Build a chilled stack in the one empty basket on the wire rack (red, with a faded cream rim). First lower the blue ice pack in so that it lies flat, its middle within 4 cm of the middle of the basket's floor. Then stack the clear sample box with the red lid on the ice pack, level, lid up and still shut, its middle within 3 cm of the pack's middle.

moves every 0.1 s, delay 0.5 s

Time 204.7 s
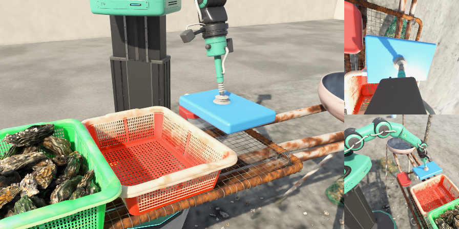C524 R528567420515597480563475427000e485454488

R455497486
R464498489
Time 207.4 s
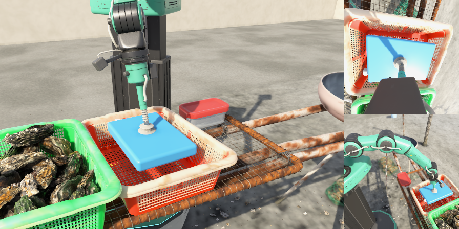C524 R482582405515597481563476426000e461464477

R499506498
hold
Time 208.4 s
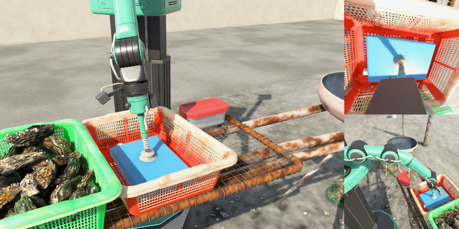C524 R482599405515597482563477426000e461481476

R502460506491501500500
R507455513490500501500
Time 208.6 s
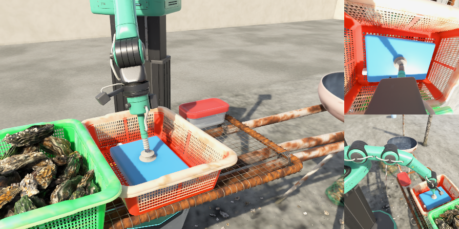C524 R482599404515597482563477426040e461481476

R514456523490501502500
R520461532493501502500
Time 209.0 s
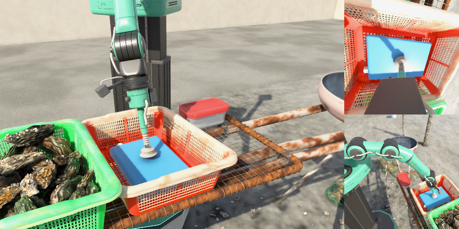C524 R482593405515596476562472427040e461470476

R527490545505499498500
R529496546506500498500
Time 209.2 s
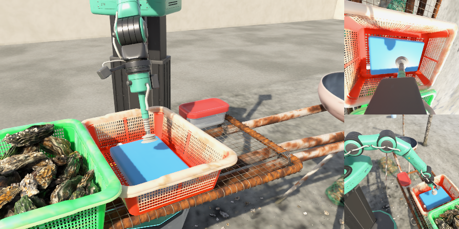C524 R483584407514594469562467429040e462459479

R529498546506500499500
R529499547506499499500
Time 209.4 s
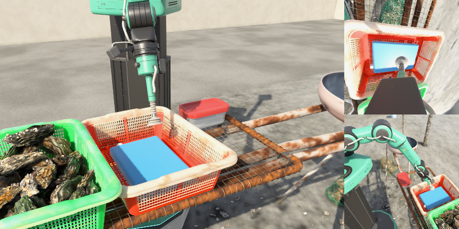C524 R488575413513592463562463431040e466448484

R529499547506499499500
R530499547506499499500
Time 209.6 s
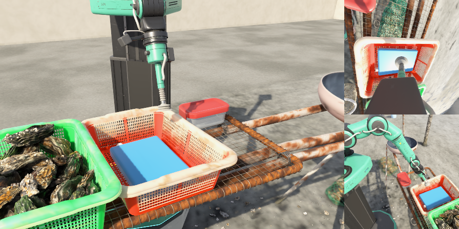C524 R493571422513592464562464431040e469441489

R530500546507499498500
R528504545508499499500
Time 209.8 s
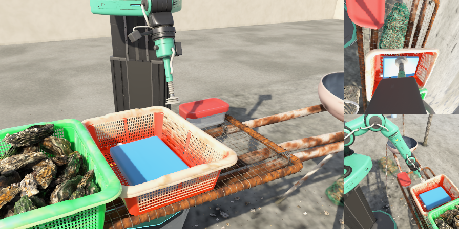C524 R500570432515593467562465429040e473438492

R526509541509499500500
R520516532510500502500
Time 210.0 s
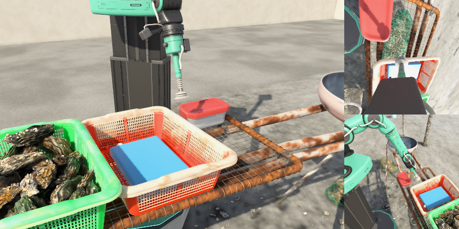C524 R506570442515594471562468428040e477436496

R513520521509500503500
R506519511506499503500
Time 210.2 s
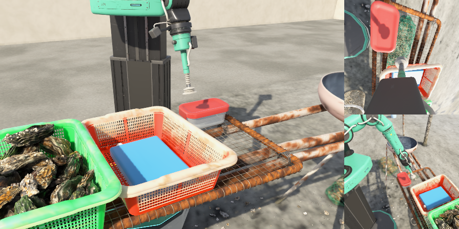C524 R513570452516595475562471428040e481434500

R502513504504499502500
R499506501
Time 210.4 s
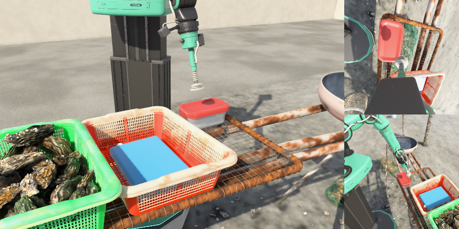C524 R519571461517597481563474426040e485434504

hold
hold
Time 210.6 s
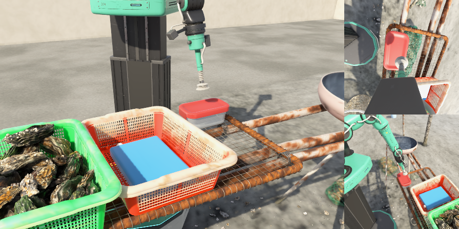C524 R524574469516598487563480425040e489436505

hold
hold
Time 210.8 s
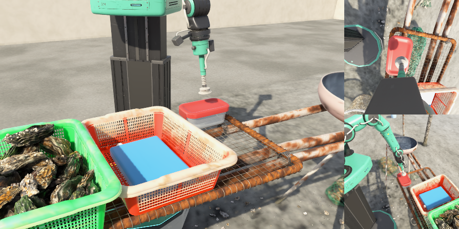C524 R526579472513599492564485424040e491440504

hold
R499499502
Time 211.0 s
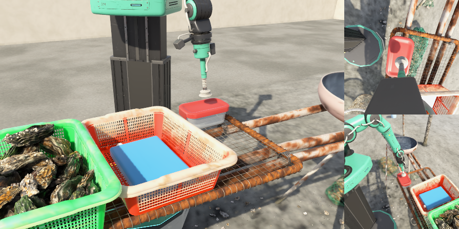C524 R526580472512599494564488424040e492442503

hold
R499499502
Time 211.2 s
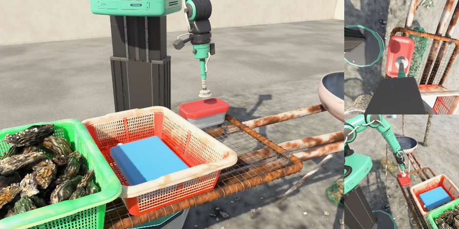C524 R526580472513599494564487424040e492442503

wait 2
R500506500501500500460
R500513501
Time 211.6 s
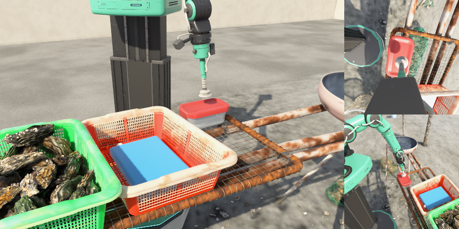C524 R526580472513599494564487424040e492442503

R499520502502500499500
R499523501503500498500
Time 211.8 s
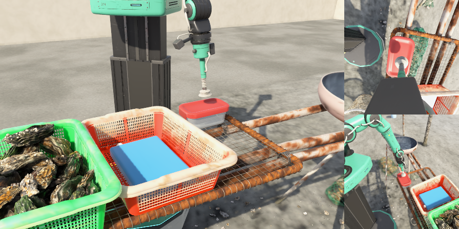C524 R526580472513599494564487424040e492442503

R498519500
R499512501
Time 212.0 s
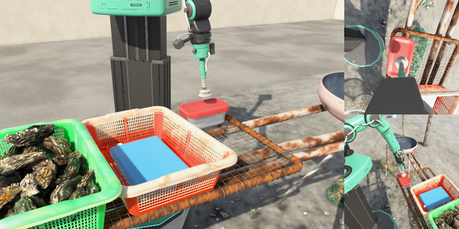C524 R526580472513599494564487424040e492442503

R500505501
hold
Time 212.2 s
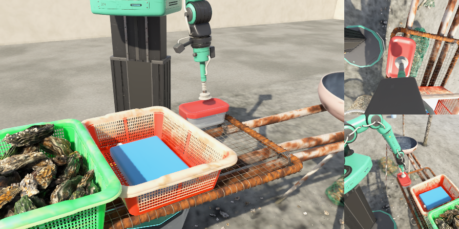C524 R526584472513599495564488424000e493444502

hold
hold
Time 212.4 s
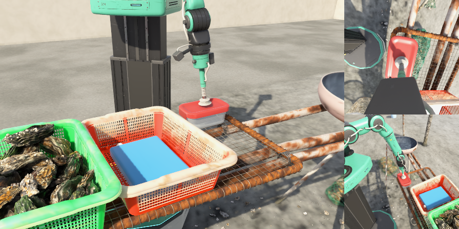C524 R526589472514599498564489424000e493449500

R500498500
R499490500
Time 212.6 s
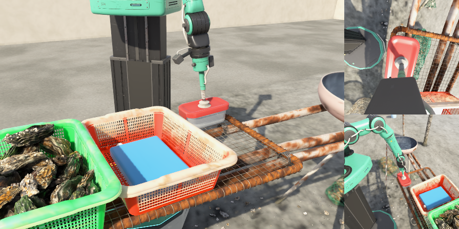C524 R526590472514599498564489424000e493451500

R500475499
R500462499
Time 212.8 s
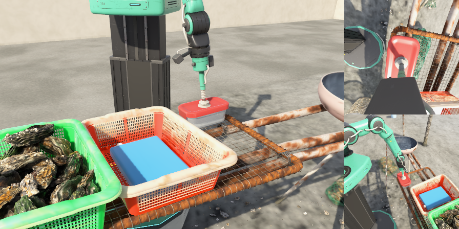C524 R526590473514599497564489424000e494452500

R499452496500502501500
R496448491500505501500
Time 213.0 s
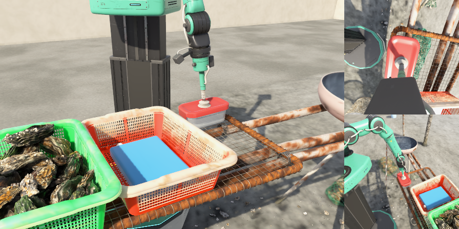C524 R526591473513599497564490424000e494452500

R490452482500510501500
R485462475501515501500
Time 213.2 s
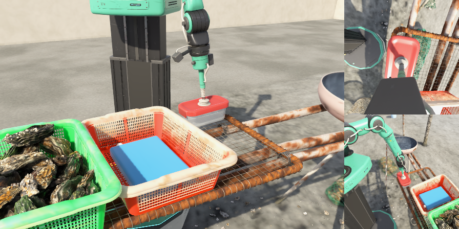C524 R526588473514599498564489424000e493450500

R483473469501518501500
R482484468501520501500
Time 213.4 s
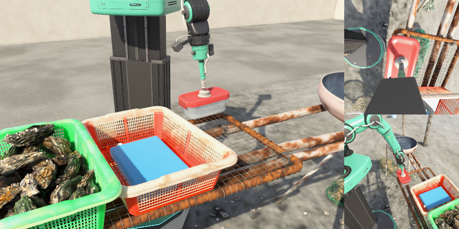C524 R526579473514599497564489424000e491444502

R481493468501520501500
R482497468500519501500
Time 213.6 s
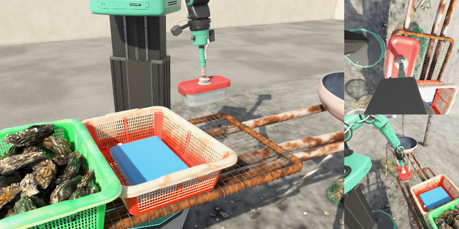C524 R524567471514599496560489421000e488435505

R482499468500519501500
R482501469500520501500
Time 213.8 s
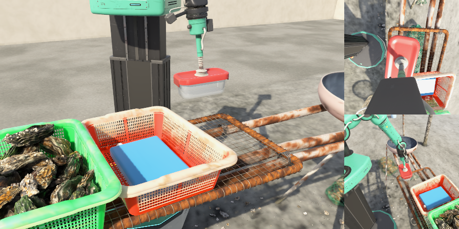C524 R521559465513599495550490414000e484430506

R482501468500520501500
R481500468499519500500
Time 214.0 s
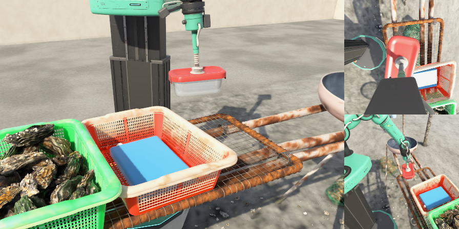C524 R516557458511599495536491407000e481428504

R481500468499519500500
R481500468499520500500
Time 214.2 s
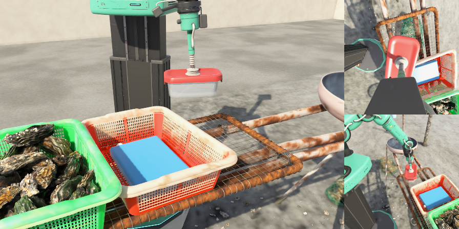C524 R513556452510599493523491403000e479429501

R482501469500520500500
R482501469499519500500
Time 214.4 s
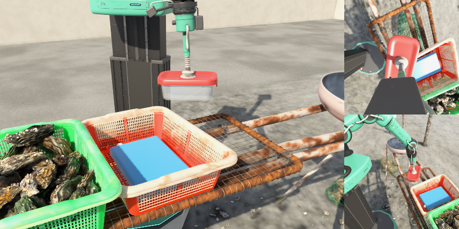C524 R508556445508599493508492401000e477431499

R481500468499519500500
R481500468500519500500
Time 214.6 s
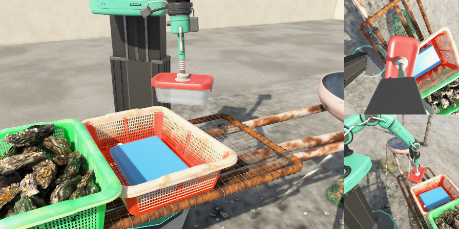C524 R504556439507599491494492401000e475433496

R481502468500519500500
R481505468499519500500
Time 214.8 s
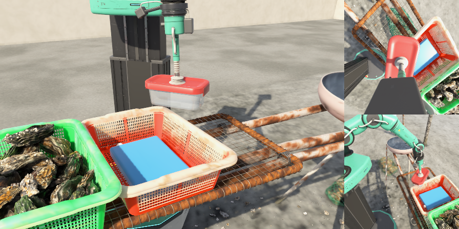C524 R500556432505599490479492403000e473435493

R482513469499519500500
R483522470499519501500
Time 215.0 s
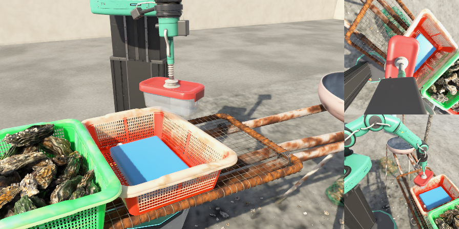C524 R496556425504599490465492407000e471438490

R487532477499514501500
R492535486499508500500
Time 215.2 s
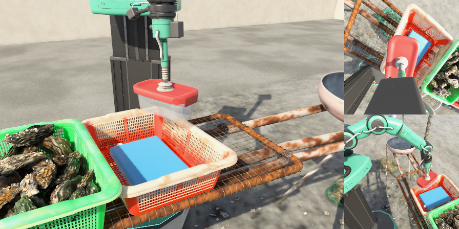C524 R492556419503599490452492413000e470442487

R496531494
R499522497
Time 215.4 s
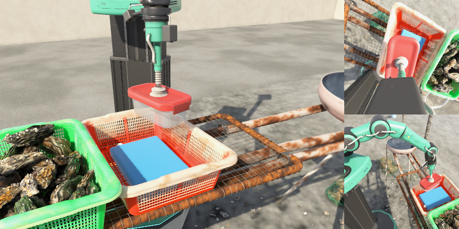C524 R488558412501599489440492420000e468446484

R500511498499500500500
hold
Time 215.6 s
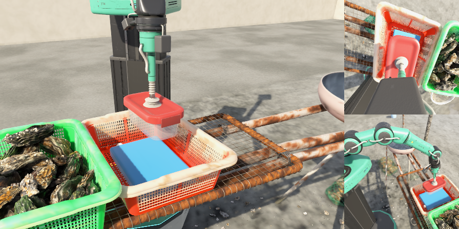C524 R484563406499599490430492429000e467455480

R500500499
hold
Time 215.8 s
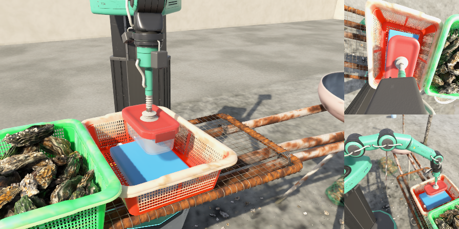C524 R483571404499599490427492433000e466463478

hold
hold
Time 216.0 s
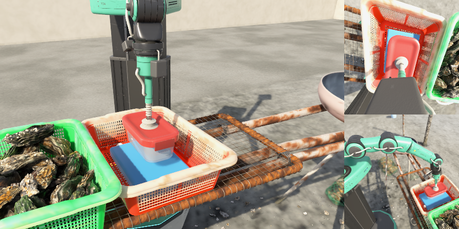C524 R483575404499599489427492433000e466467477

R500501498
R500501497
hold
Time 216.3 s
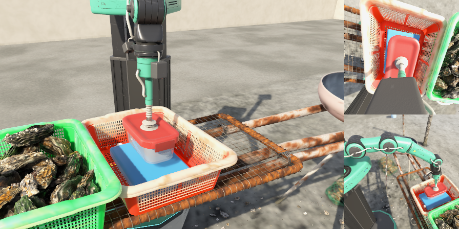C524 R483575404498599489426491433000e466467477

hold
hold
R499505498501500500500
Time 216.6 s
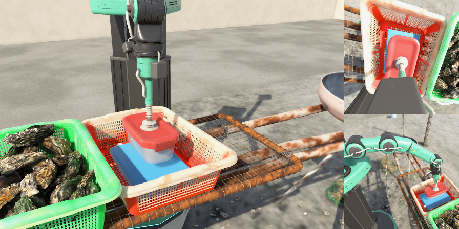C524 R483575404498599489426491433000e466467477

R498511498
R498515497502500499500
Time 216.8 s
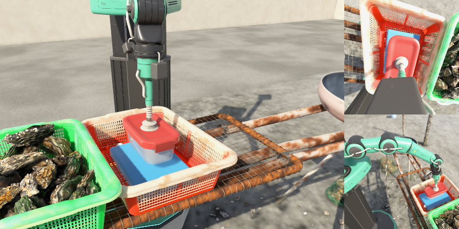C524 R483575404498599489426491433000e466468477

R498514496502500499500
R498512497
R499508498
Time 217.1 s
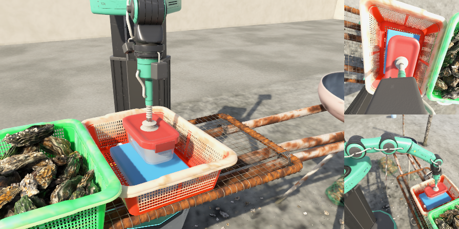C524 R483575404499599489426491433000e466468477

hold
hold
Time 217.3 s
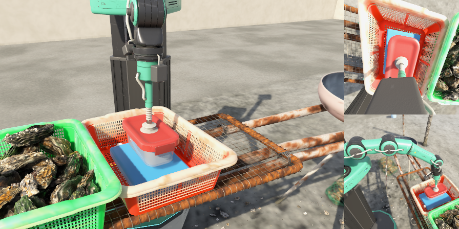C524 R483578404498600490427492433000e466471477

hold
hold
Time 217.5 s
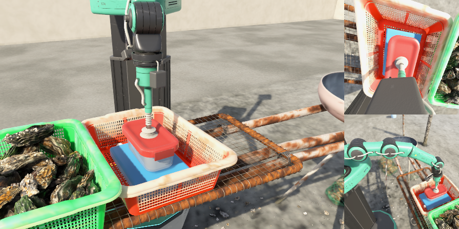C524 R483581403499600492426494432000e466476476

R500502499
hold
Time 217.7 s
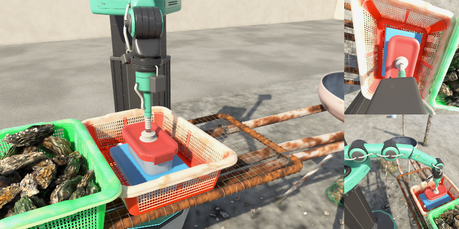C524 R482582403499600492427494432000e466478476

hold
R500502499500500500530
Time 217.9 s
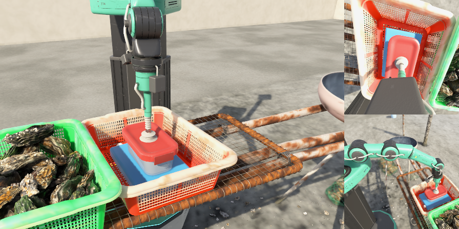C524 R482582403499600492426494433000e466478476

R500501499
R500500499
R500498499
R499491500
R498482501
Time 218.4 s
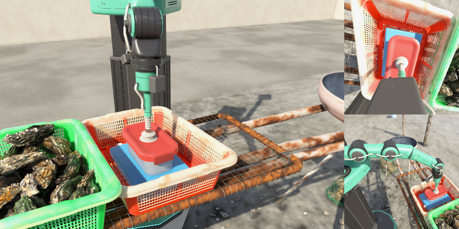C524 R482582403499600492426494432000e465478476

R498473502495500497500
R500465502489500494500
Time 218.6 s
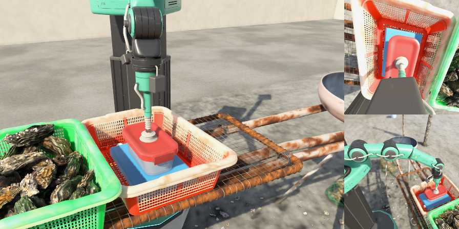C524 R482582403500600492426494432040e465478476

R500456502485500494500
R499452503483500495500
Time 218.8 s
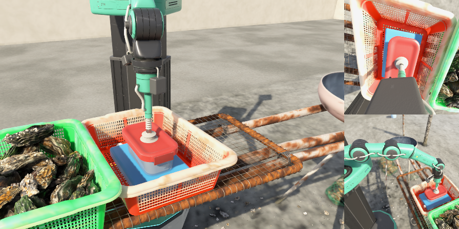C524 R483582402499600492426494432040e466477476

R500449501483500496500
R500449501483500496500
